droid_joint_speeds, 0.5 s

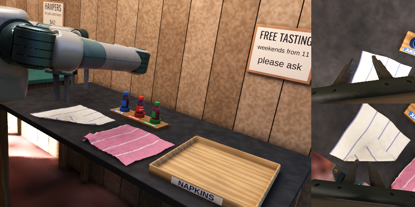R joints 83 5 -87 125 -99 98 -88, 386 65 105, 7 1 -100, 44 -90 3, 33. L joints 87 41 -88 111 -95 90 -84, 581 194 112, 5 1 -100, 44 -90 2, 61. Torso joints 669. Base. Camera -372 -988 501, 78 56 -28, 60 -79 12

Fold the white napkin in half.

[-0.03, -0.23, -0.01, -0.24, 0.06, -0.03, -0.08, 0.74, -0.05, 0.17, 0.01, 0.05, 0.02, -0.01, -0.05, 0.52, 0.000, 0.000, 0.000, 0.000]
